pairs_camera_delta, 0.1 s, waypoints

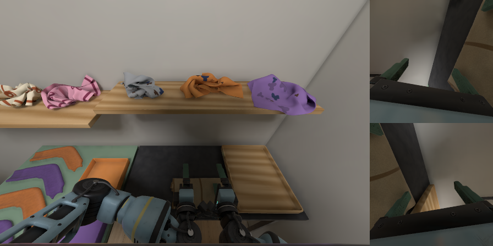R 139 231 527, 0 -45 89, 1 -89 -45, 110. L 3 230 528, -1 -46 89, -1 89 46, 110. Base. Head 0 42. Camera 621, 0 -74 -67

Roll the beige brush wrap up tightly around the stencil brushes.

R: position x=+0 y=-3 z=+6 rotation rx=+5.5 ry=-0.2 rz=-0.3 grip=-1 | L: position x=+0 y=-2 z=+5 rotation rx=+6.2 ry=+0.0 rz=+0.0 | base forward=+0 left=+0 turn_left=+0.0 | head pan=-0.1 tilt=-0.3
